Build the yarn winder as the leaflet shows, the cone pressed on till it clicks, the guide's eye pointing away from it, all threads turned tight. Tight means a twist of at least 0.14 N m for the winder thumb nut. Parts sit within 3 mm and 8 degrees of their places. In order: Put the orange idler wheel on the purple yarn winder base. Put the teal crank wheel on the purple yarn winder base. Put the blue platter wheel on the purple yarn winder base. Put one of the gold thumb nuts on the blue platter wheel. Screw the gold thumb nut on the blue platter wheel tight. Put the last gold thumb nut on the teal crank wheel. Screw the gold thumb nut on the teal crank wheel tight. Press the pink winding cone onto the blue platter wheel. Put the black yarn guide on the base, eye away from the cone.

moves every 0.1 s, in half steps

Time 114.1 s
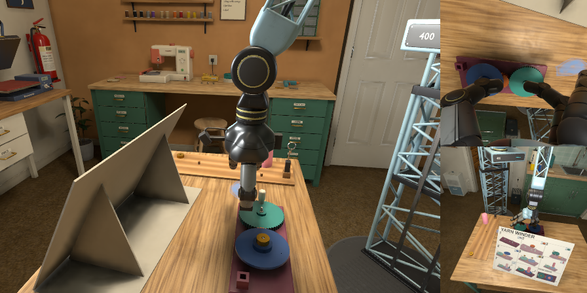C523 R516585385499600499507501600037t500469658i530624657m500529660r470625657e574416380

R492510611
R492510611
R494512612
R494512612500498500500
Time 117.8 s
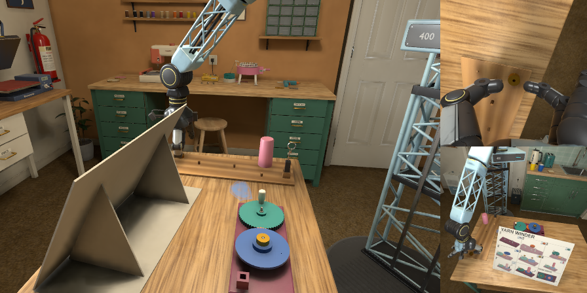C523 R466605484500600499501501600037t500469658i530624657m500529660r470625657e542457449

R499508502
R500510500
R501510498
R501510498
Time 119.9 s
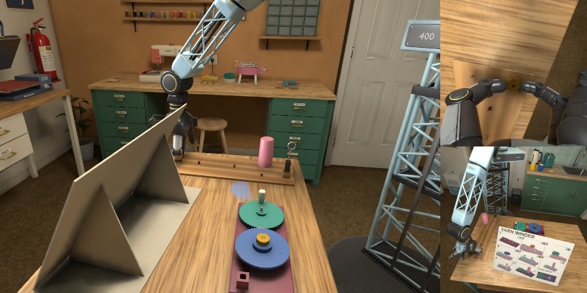C523 R466610484500600500501500600023t500475657i530622659m500522659r470622659e542461450

Ri500492506r500493506
Rt500504498i500492506m500494498r500492506
R500494500t500505498i500492506m500494498r500492506
R500486500t500505499i500492505r500492506
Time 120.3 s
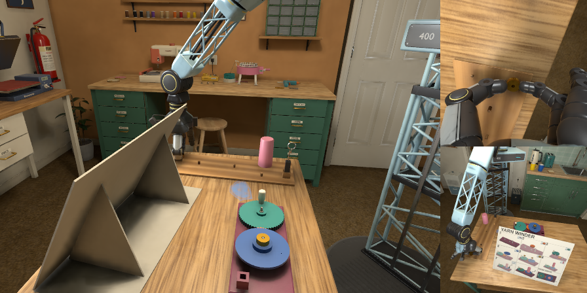C523 R466609484500600500501500600021t500476657i530612667m500520659r470613666e542461450

R501478496500494500500i500492505r500492505
R506476489500486500500i500492505m500493498r500492505
R520476477500474500500i500492505
R540476463500462500500i500492505r500494503
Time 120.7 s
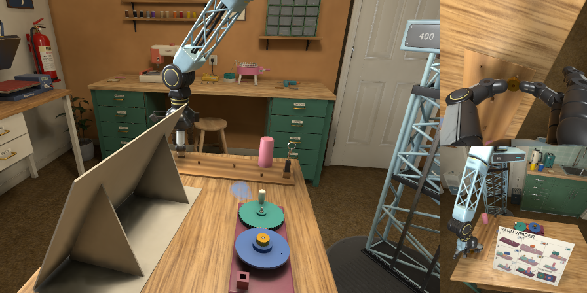C523 R469604481500600500488500599020t500477658i530602673m500520660r470605672e543454449

R563476449501454498500i500493504r500495503
R582476443501452498500t500505498r500495502
R595480443499454497500i500498501m500493497r500496502
R601482445499454497500
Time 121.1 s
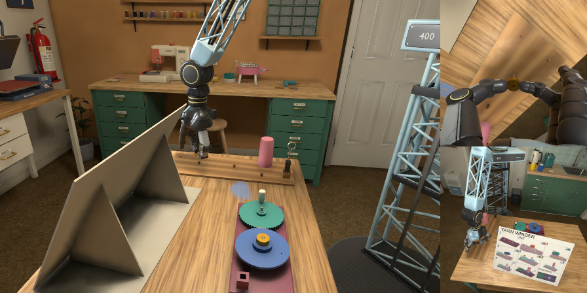C523 R486600469500600500455500589020t500477658i530597676m500520660r470598675e545437445

R601484445499450497500i500499500r500496502
R598486440501446498500
R594486434501444498500
R586486425499440497500i500498500
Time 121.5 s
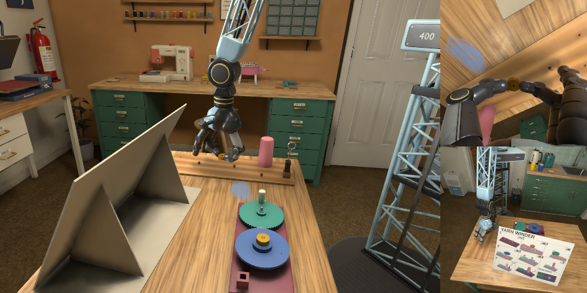C523 R506597456499600501424499564020t500477658i530596676m500520660r470595676e550423444

R573484415499438497500
R559484404499438497500
R546484395499440497500
R534488391501442498500
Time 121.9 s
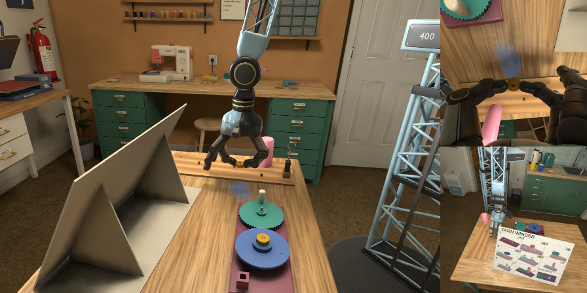C523 R518594436500600500403500525020t500477658i530594676m500520660r470595676e553416436

R520486389501444498500
R513486386499446497500
R511488386498450499500
R513490386500454500500
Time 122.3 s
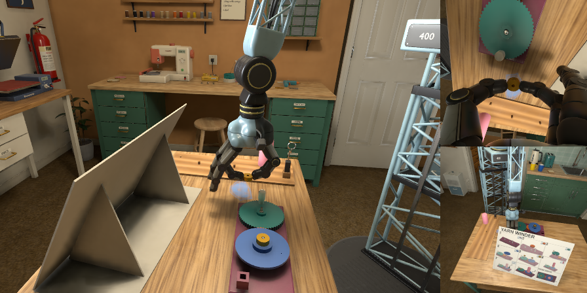C523 R521592415500600500400500490020t500477658i530594676m500520660r470595676e556414421

R517494392500454500500
R523500404500450500500
R525510432500454500500
R521516463498464499500
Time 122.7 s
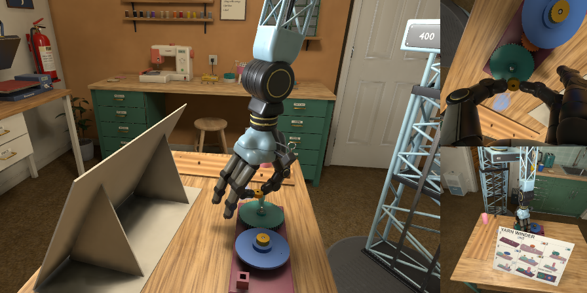C523 R525592394500600501411500454020t500477658i530594676m500520660r470595676e560414408

R513516485498480499500
R504508499500492500500
hold
hold
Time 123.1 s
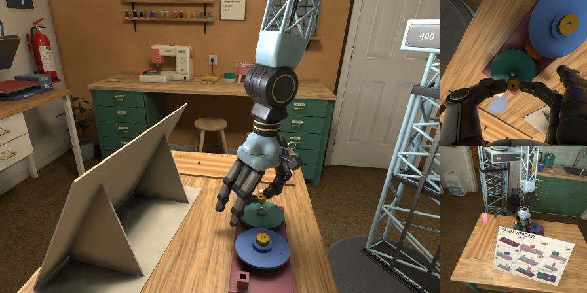C523 R526594393500600500414500448020t500477658i530594676m500520660r470595676e559416407

hold
hold
hold
hold
R503504499
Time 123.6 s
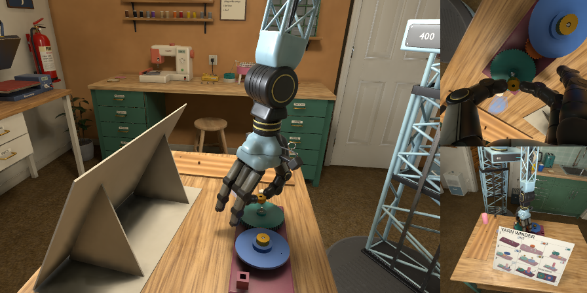C523 R526594393500600500414500449020t500477658i530594676m500520660r470595676e559416407

R505508497
R506510496
R506508496
R503508497
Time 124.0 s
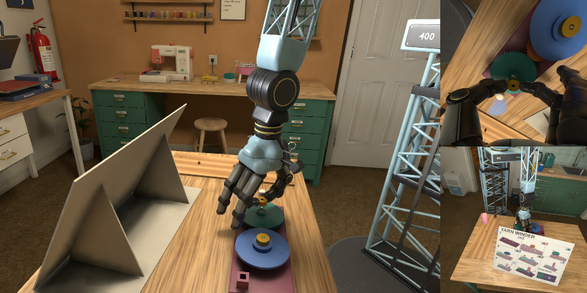C523 R527596393500600500414500449020t500477658i530594676m500520660r470595676e559417406

R503510499
R500510500
R500510500
R500510500
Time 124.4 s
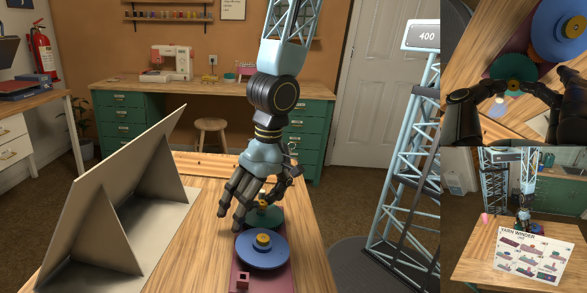C523 R527598392500600500414500449020t500477658i530594676m500520660r470595676e559419406

R500510500
R500508500
R500508500
R500510500
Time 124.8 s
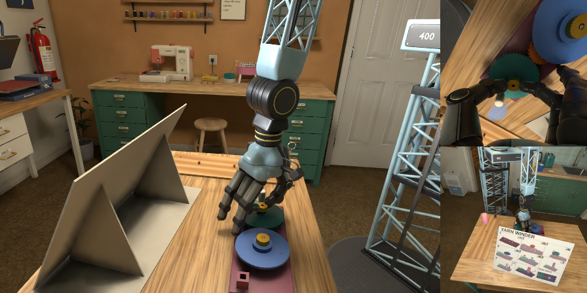C523 R527600392500600500414500449020t500477658i530594676m500520660r470595676e558421405

R500510500
R500498500
R500498500
hold
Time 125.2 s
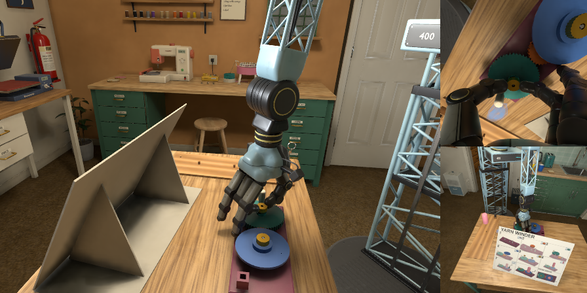C523 R527600392500600500414500449020t500477657i530594676m500521660r470595676e558421405

hold
hold
hold
R499500502498516499500
R499500502497536501500t500505498m500490495
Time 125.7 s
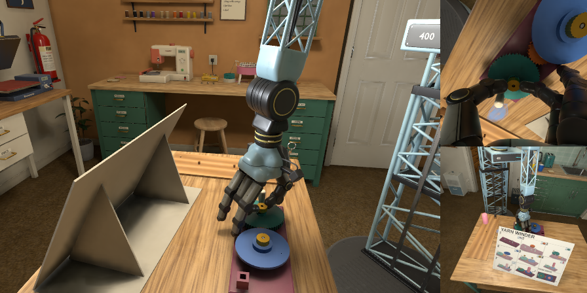C523 R527600392500600500412500452020t500477657i530594676m500521660r470595676e558421406

R499500502499570502500t500506498
R499500502502598501500m500489495
R499500502500612500500
R499500502500614500500
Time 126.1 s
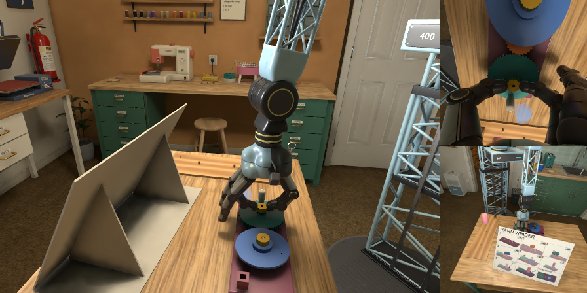C523 R527600392500600500401500513020t500477657i530594676m500520660r470595676e560421400

R499500504500614500500
R499502502500614500500
R501500504502614501500
R501500504502606501500
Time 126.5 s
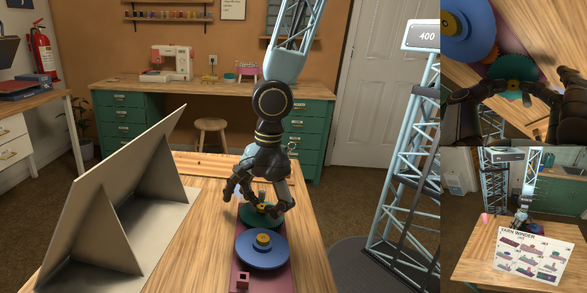C523 R528600393500600500444500583020t500476658i530594676m500519659r470595676e563422392

R499502502501568503500
hold
R499500504500502500500
hold
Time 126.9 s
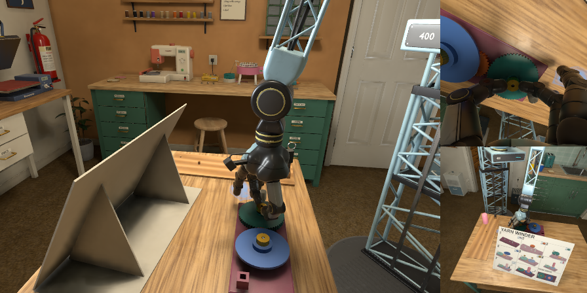C523 R528600392500600500472500596020t500476658i530594676m500519659r470595676e565422388

hold
R500500500500500500500
hold
hold
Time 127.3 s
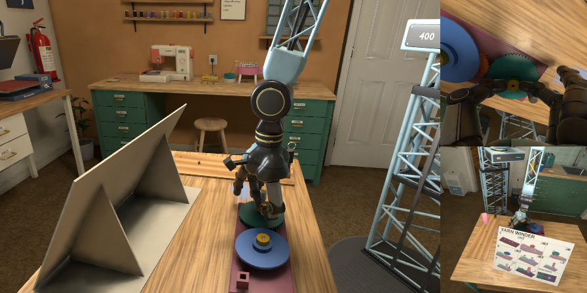C523 R528600392500600500472500596020t500476658i530594676m500519660r470595676e565422388

hold
R499500502500498500500m500492496
R499502504500494500500t500503499m500496499
R499502504500482500500t500499500m500500501
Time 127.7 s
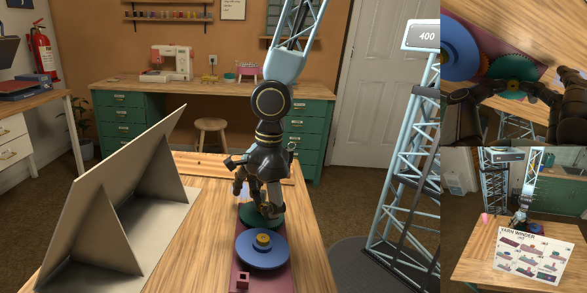C523 R528600392500600500469500595020t500476658i530594676m500520660r470595676e565422389

R499502504500464500500m500501500
R499502502500432500500t500499500
R500502500500402500500m500501499
R500502500500388500500t500498500i500502499m500503500r500502499
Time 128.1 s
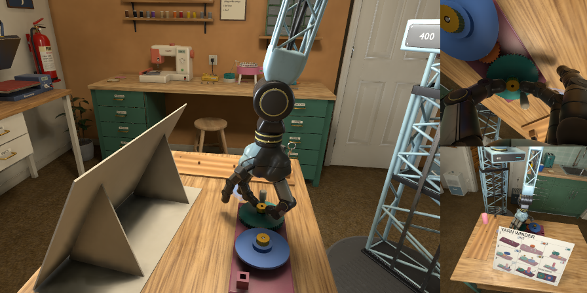C523 R527600393499600500424499565024t500474658i530594676m500521660r470595676e563422394

R500502500501384498500t500496500i500509496m500506500r500508496
R501502498501384498500t500495500i500519490r500517491
R501502496498384499500t500497500i500518490r500520487
R501500498498386499500t500500499i500516489r500518487
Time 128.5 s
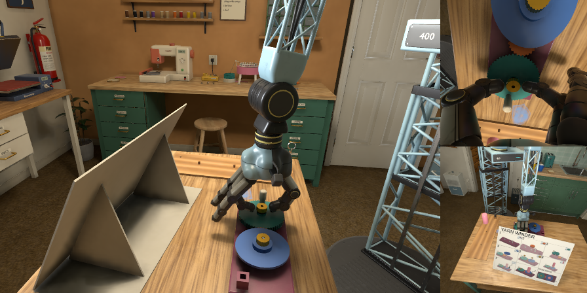C523 R527601392500600500401499486033t500470658i530613666m500526660r470613666e559421401

R500500500500394500500t500501500i500513491
R501500498500432500500i500509493r500510492
Ri500506495
Rr500507493
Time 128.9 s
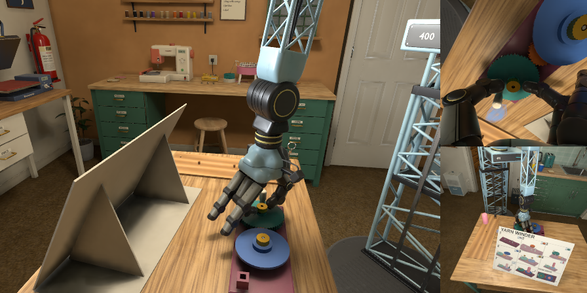C523 R527601392500600500415499448032t500471658i530623658m500527660r470621660e558421405

Rr500504496
Rt500502500m500498500
Rt500505500m500495500
R502500501t500508500m500492500
Rt500509500m500495500
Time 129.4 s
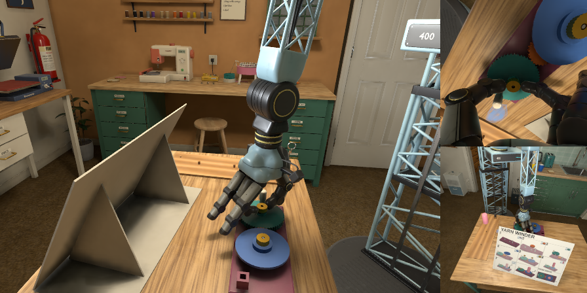C523 R527601392500600500414500449024t500475658i530624657m500522660r470621661e558421405

R500500500500502500500t500503500m500499500
R500500500500506500500t500498499i500499501m500496498r500503497
R498500499500510500500t500500497i500494505m500492496r500499500
R500500500500518500500t500503496i500493506m500489494r500496503
